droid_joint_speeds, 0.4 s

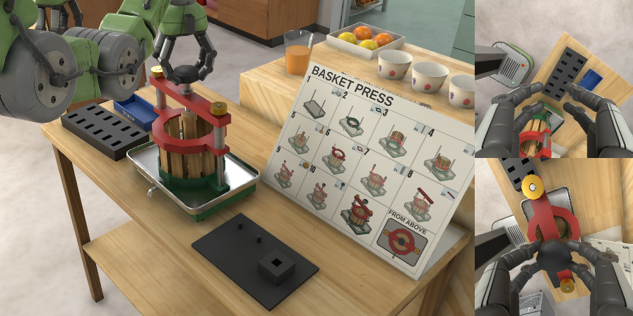R joints -30 16 42 59 109 160 157, 512 51 284, 0 -1 -100, 96 -29 0, 37, tips 19 -26 146, 18 27 146, -18 27 146, -18 -26 146. L joints 30 -30 85 60 66 -155 -110, 400 378 284, 0 0 -100, 83 55 -1, 32, tips 18 24 147, 18 -24 146, -18 -24 147, -18 24 147. Torso joints 824. Base. Camera -22 -709 728, 54 61 -58, 75 -66 1

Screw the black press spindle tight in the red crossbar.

[0.00, 0.01, -0.02, 0.00, 0.03, -0.04, 0.31, 0.82, 0.001, -0.019, 0.010, 0.000, 0.028, 0.018, 0.000, 0.027, 0.016, 0.000, -0.029, 0.016, 0.00, 0.02, -0.06, 0.04, 0.02, -0.02, 0.02, 0.74, 0.000, 0.000, 0.000, 0.000, 0.000, 0.000, 0.000, 0.000, 0.000, 0.000, 0.000, 0.000, 0.005, 0.000, 0.000, 0.000]
